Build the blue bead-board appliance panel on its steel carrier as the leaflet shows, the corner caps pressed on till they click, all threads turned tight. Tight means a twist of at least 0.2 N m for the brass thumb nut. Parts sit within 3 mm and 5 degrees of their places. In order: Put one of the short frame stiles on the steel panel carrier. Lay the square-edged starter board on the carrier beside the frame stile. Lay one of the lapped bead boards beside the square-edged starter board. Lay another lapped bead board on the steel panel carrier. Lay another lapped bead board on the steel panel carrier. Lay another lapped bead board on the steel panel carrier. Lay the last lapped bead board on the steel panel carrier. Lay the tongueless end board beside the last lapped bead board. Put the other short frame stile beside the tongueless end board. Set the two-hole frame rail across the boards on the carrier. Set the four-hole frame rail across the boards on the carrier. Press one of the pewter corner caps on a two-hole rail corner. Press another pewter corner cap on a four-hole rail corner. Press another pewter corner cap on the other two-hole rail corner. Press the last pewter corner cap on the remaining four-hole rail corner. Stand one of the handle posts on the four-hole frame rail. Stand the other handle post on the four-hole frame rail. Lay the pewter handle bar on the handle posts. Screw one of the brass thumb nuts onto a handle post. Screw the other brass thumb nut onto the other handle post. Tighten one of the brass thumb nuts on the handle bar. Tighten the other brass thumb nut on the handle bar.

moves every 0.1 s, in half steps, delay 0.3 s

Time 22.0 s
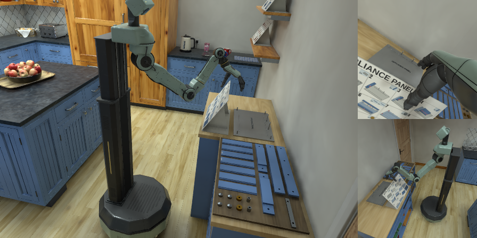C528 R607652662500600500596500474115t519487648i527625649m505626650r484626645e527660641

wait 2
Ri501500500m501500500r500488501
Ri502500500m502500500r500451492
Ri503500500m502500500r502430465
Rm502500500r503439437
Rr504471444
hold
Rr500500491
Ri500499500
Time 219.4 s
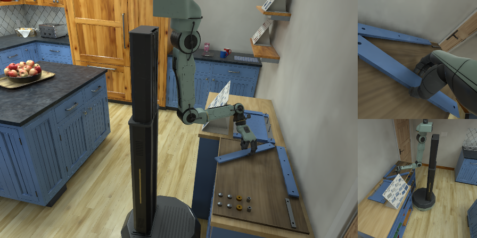C528 R621716559502600495545494411050t520520648i531589650m508589650r487552567e524655553

R500478500t500501500r500498505
R500486500t500501500r500498505
hold
hold
R504498501498484500500
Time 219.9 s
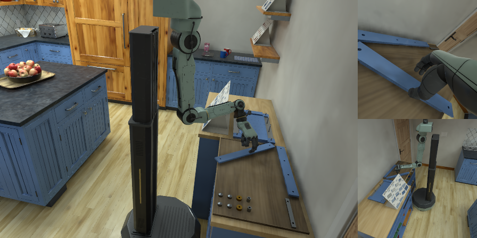C528 R621709559502600495544495411058t520517649i531594650m508594650r487549577e524655553

R508498501496468501500
R508498499496464501500
R506498501496462501500
R506500501496462501500
R506502501496464501500
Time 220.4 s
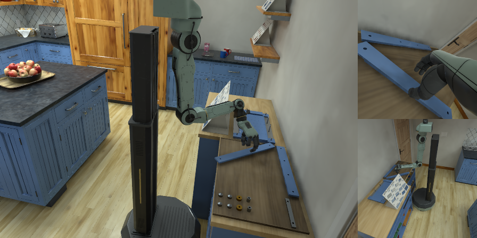C528 R622709559502600493558493419057t520518649i531594650m508594650r487548580e520656551

R508500501498464498500
R506500501498464500500
R506498499496464501500
R506500499496464499500
R506500501496464499500
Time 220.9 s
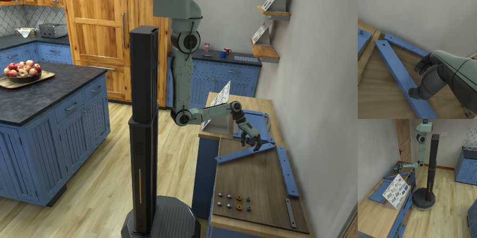C528 R625709559504599491583492445057t520518649i531594650m508594650r487548580e513656548

R506500501496464501500
R506500501498464500500
R506500499498464500500
R504500499496464501500
R504500499496464501500
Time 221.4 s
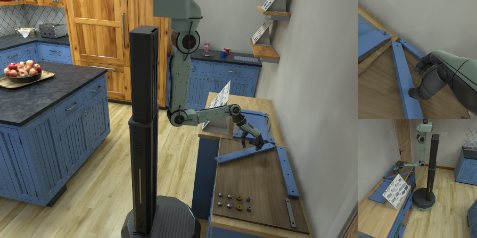C528 R626708559506599488596491474057t520518649i531594650m508594650r487548580e509656547

R500500498496464501500
R495500497498462500500
R493500497498462500500
R492500499496464501500
R492500499496464501500
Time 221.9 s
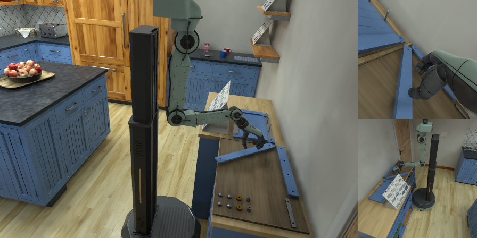C528 R628708559510599488599492509057t520518649i531594650m508594650r487548580e507656548

R494500499496464501500
R496500499496464501500
R493500497496464503500
R493500497496464503500
R494500499496462501500
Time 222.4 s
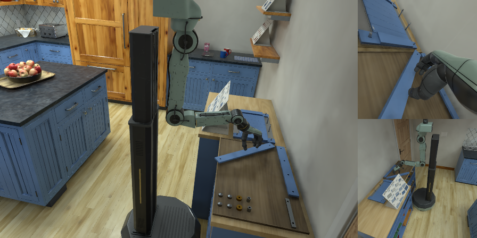C528 R626708559514598488590493544057t520518649i531594650m508594650r487548580e507655548

R494500499496462501500
R494502499496464503500
R493500497496464503500
R493500497496464503500
R494500499496464503500
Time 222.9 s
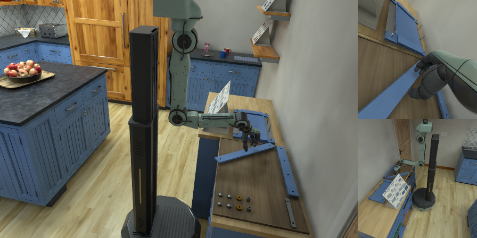C528 R624708558517598490568496573057t520518649i531594650m508594650r487548580e512656549

R494500499496464503500
R493500497496464503500
R493500497496464501500
R494500499496464501500
R494500499496464503500
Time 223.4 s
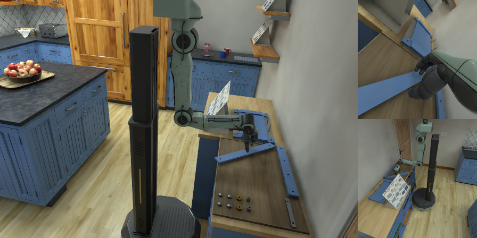C528 R622708558519598492539500592057t520518649i531594650m508594650r487548580e520656547

R494500499496464503500
R494500499496464503500
R493500497494464503500
R491500497494464503500
R492500499496464503500
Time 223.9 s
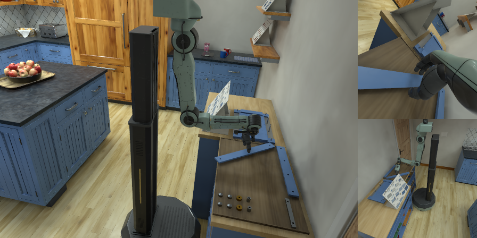C528 R620708558520598496501504600057t520518649i531594650m508594650r487548580e530654545

R492500499496464501500
R489500498496466501500
R485500496496472503500
R491498497498484502500
hold
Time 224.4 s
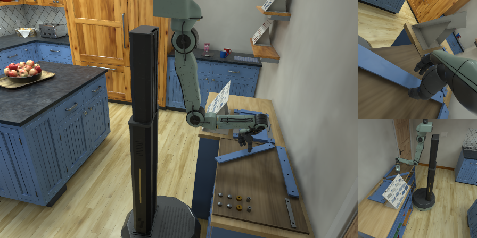C528 R618708557521598499470508595057t520518649i531594650m508594650r487548580e536653545

R500500500
hold
R500504500
R500516500
R500530500498500500500
R498534500
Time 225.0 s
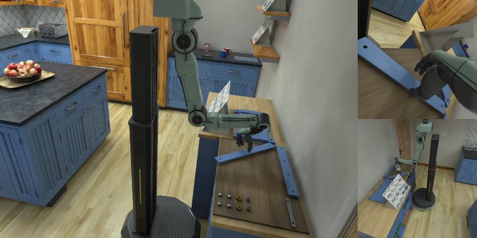C528 R616708557520598500457508590057t520518649i531594650m508594650r487548580e538653545

R500530500
R500526500
R500518500
R498510500
hold
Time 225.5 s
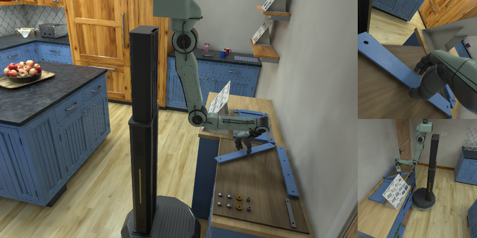C528 R616716557519598499457509590057t520518649i531594650m508594650r487548580e538653545

hold
Rt500504500i500496500m500496500
Rt500507500i500493500m500493500
Rt500510500i500489500m500490500
Rt500511500i500494500m500495500
Rt500505499i499497499m500498499
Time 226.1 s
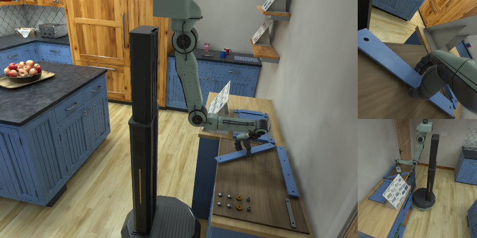C528 R616718557519598499457509590054t520519649i531592650m508592650r487548580e538653545

Rt501518496i499491498m500492497r500500497
Rt503531491i498484496m500485494r500500496
Rt503535490i498482496m500483494
Rt503535490i498480495m499482494r500500496
hold
Rr500500497
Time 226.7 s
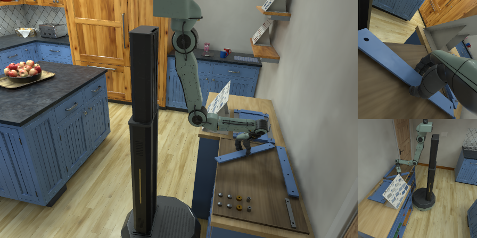C528 R616718557519598499457509590044t520524648i531588650m508588650r487548576e538653545

Rr500501497
hold
R500486502r500501497
R501462508
R503436518r500501497
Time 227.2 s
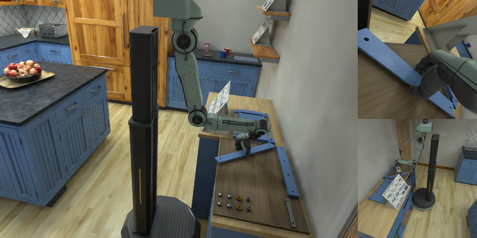C528 R616718557519598499457509590044t520524649i531587650m508587649r487549572e538653545

R502416526
R504408538
R507412552r500502499
R507426570
R508444586
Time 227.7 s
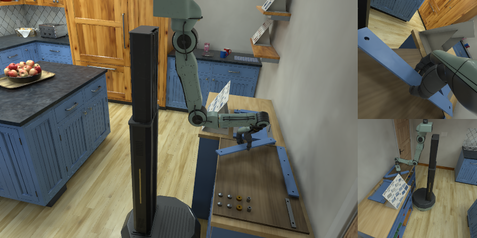C528 R616705561520598499457509590044t520524649i531587650m508587650r487550568e538653546

R510464596
R511480602
R509492602502494502500
R510498600502486500500
R509500592502476500500
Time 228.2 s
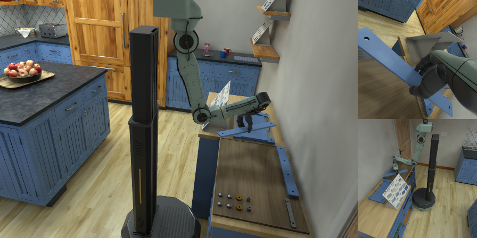C528 R619687581519598498457510590044t520524649i531587650m508587650r487552567e543651550

R509500582504468499500
R509500569504464499500
R508500563502464500500
R506498560502464500500
R506498558502464500500
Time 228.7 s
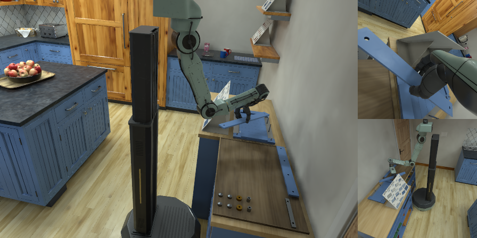C528 R621686607519598502442509581044t520524649i531587650m508587650r487552567e553647560

R506498558502466500500
R508498560500466500500
R508498561500464500500
R507496564502464500500
R507496566502466500500
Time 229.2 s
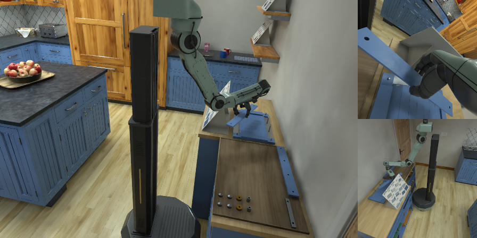C528 R623687625516598509418509557044t520524649i531587650m508587650r487552567e564639571

R507498566502470500500
R507498564500476500500
R506496560500486500500
R504496550
R502502526
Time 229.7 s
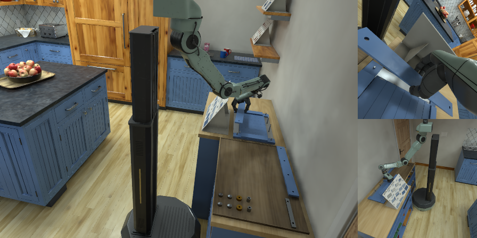C528 R625687643512598514404508527044t520524649i531587650m508587650r487552567e576625586

R501506506
hold
R500500498
hold
R500500500
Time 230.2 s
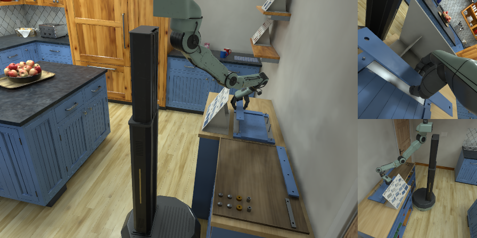C528 R626688653511598514403508521044t519524649i531587650m508587650r487552567e581615595

hold
hold
hold
R500500498
R500508500e500512498
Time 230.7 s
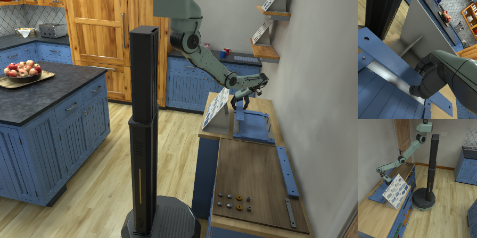C528 R626688653511598514403508521044t519524649i531587650m508587650r487552567e581615595

R500524500e500528498
R500540500e500540500
R500550500e500542500
R500550500e502540500
R500544500e500540500
R500538500e500542498
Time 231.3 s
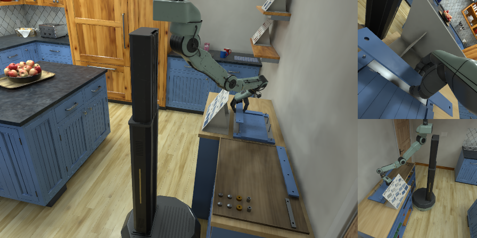C528 R626694653511598514403508521044t519524649i531587650m508587650r487552567e581620595

R500538500e500544498
R500534500e497546496
R500520500e497538496
Re498516498
hold
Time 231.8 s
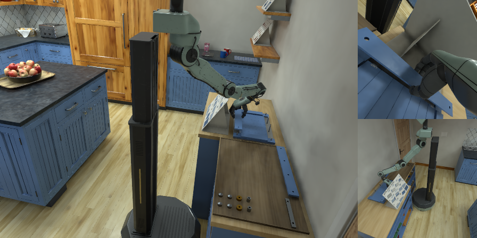C528 R626707653511598514403508521044t519524649i531587650m508587650r487552567e581634595

hold
hold
hold
R499496496504500501500
R499494494506500501500
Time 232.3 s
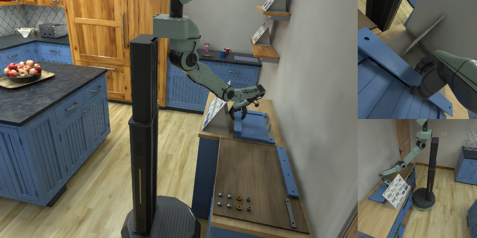C528 R626709653511598514403508521044t519524649i531587650m508587650r487552567e581636595

hold
R500502498
hold
hold
R500498500
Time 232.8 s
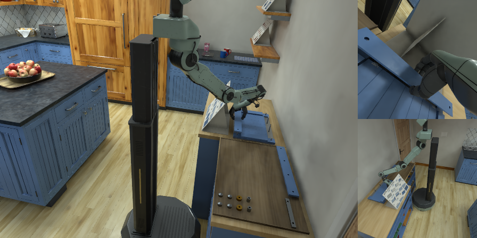C528 R626709652511598517403507521044t519524649i531587650m508587650r487552567e580638593

hold
hold
hold
hold
R500504500
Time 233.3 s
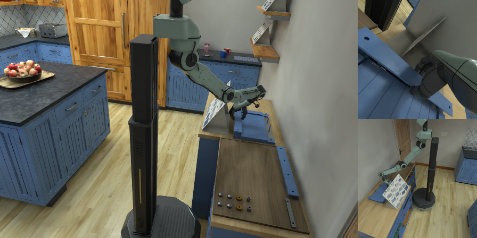C528 R626709653511598517403507521044t519524649i531587650m508587650r487552567e581638593

R500508500
R500510500
R500510500
R500510500
R500508498
R499504496
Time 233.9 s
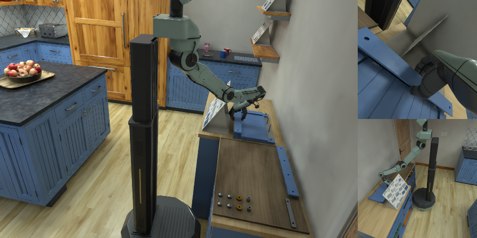C528 R626710653511598517403507521044t519524649i531587650m508587650r487552567e581637594

R500502498
R502502500
hold
R502500502
R501500504
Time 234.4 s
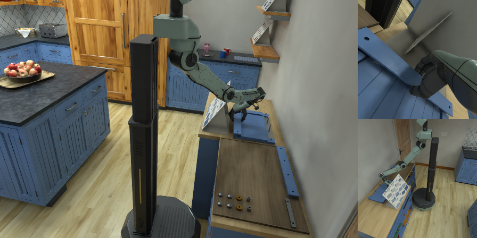C528 R626713652511598517403507521044t519524649i531587650m508587650r487552567e581637594

R498500502
R496500501
R496500499
R498500498
R498502498
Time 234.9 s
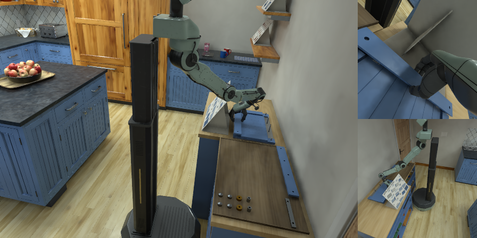C528 R626713653511598517403507521044t519524649i531587650m508587650r487552567e582636594

R498506498
R498508498
R498510500
R498512500
R498510500
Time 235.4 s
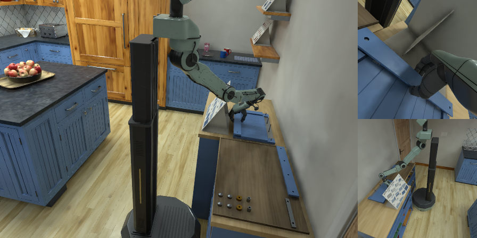C528 R626714653511598517403507521044t519524649i531587650m508587649r487552567e581636594

R498510500
R498510500
hold
hold
Rt502526494i499487498m500488497
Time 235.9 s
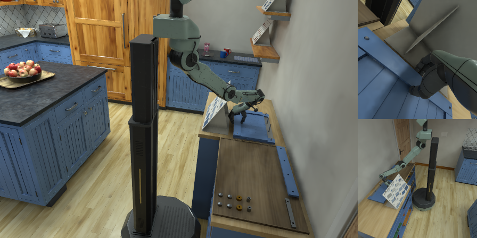C528 R626717653511598517403507521044t519524649i531587650m508587649r487552567e582635595

Rt500508499i500496499m500496499
R500504498t500499500i500501500m500500499
Rm500500499
R500502500t500499500m500501500
Ri500501500
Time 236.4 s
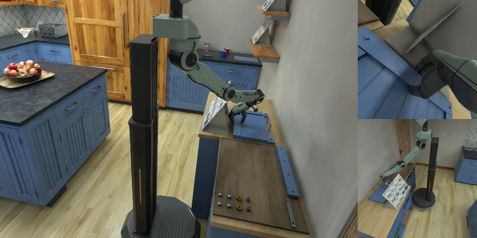C528 R626717653512598517403508521045t519523649i531588650m508588650r487552567e582635595

Rt500497500i500503500m500503500
Rt500494500i500507500m500506500r500498504
Ri500505500m500505500r500498506
R500500498i500502500m500502500r500499506
R500500498r500499507
Rt501501500r500499506
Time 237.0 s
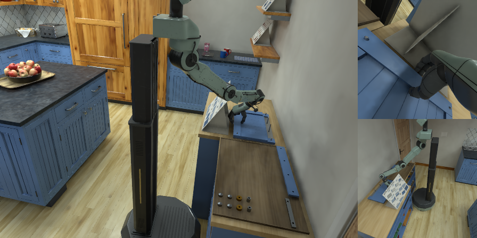C528 R626717653511598517403507521053t519520649i531592650m508591650r487552568e582635595

R500496500500502500500t501499500i500502500m500502500r500498505
R501474494t501495500i500506500m500506500r500499503
R504450485t500492500i500509500m500509500
R507434470t500490500i500510500m500511500
R511430458500502500500t500490500i500511500m500511500
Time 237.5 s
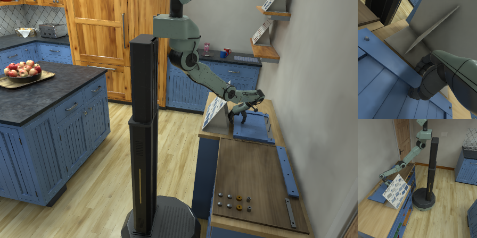C528 R626717653511598517403507522059t520516649i531594650m508594650r487549578e582635594

R514444449502514502500t500489500i500511500m500511500
R515462445503528504500t500489500i500511500m500511500
R513478445503536506500t500489500i500511500m500511500
R514486447503538504500t500489499m500511500
R514492449503536504500t500492499i499505500m500509500
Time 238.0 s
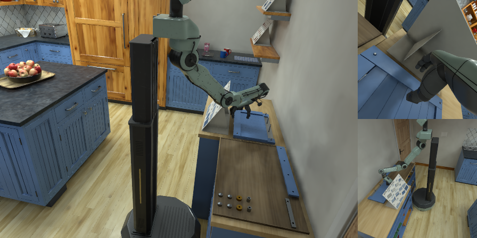C528 R628700644512598518404507527088t520503649i531610650m508609650r487548580e578644587

R512494451505536503500t500495499i500505499
R511498454505536503500
R511500456505536503500
R511500458503536504500
R512500460503536504500
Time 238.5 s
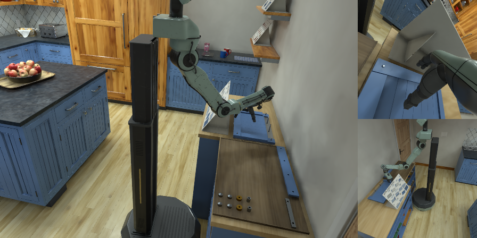C528 R632696630515598516419503558115t519487648i531623650m508625650r487548580e573654574

R512500460504536501500
R510502462504536501500
R510500462504536501500
R510500462503536504500
R508502462503536504500
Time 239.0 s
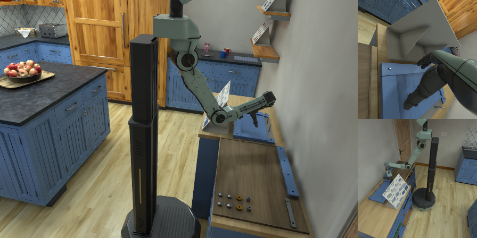C528 R635696618517597514444498583115t519487647i531625649m508625650r487548580e567661564

R510500464504536501500
R510500464504536501500
R508500464502536502500
R508500464502534502500
R509500466505534503500
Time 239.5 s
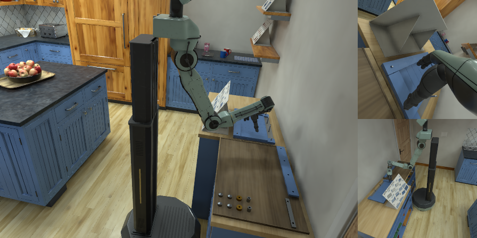C528 R638696606519597511479493598115t519487647i531625649m508625650r487548580e557667556

R511502466505536503500
R511500466502536502500
R508500464502536502500
R509500466504536501500
R509500466504536501500
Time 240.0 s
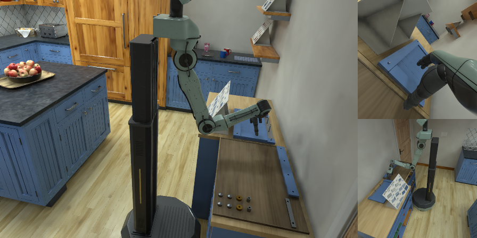C528 R641696597520598509511489599115t519487647i531625649m508625650r487548580e550670552

R510500464502536502500
R510500464502536502500
R511500466502536502500
R511500466502536502500
R510500464505536503500
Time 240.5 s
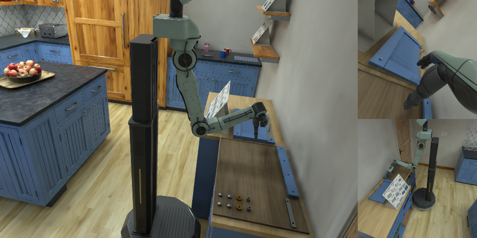C528 R644696586520598505547486587115t519487647i531625649m508625650r487548580e541673550

R508500462505536503500
R510500464502536502500
R510500464502536502500
R510500462502536502500
R512500460502536502500
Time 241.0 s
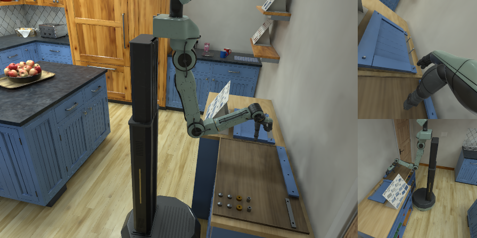C528 R646696577518598502573485567115t519487647i531625649m508625650r487548580e537674549

R512500460502536502500
R512500460503536504500
R513500457503536504500
R513500455502536502500
R513500455502534502500
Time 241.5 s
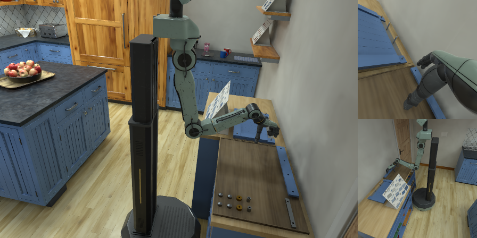C528 R649696566516599500592485537115t519487647i531625649m508625650r487548580e534675549

R515498453502536502500
R516498449502536502500
R515500443503534504500
R518502436503534504500
R520504426500522502500
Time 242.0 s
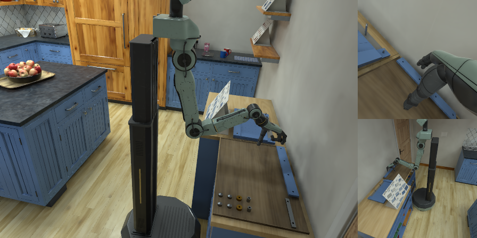C528 R652696553513599498599487503115t519487647i531625649m508625650r487548580e535675548

R523506417500508500500
R518512428
R514518449
R506516475
R501506494
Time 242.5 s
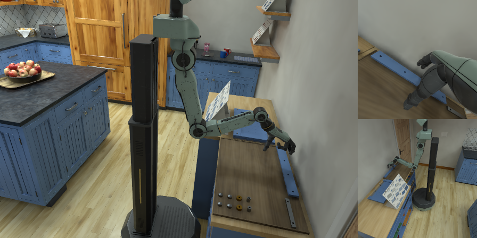C528 R658697534510599498597490480115t519487647i531625649m508625650r487548580e541673545

hold
hold
hold
R500508500e500508500
R500524500e500522500
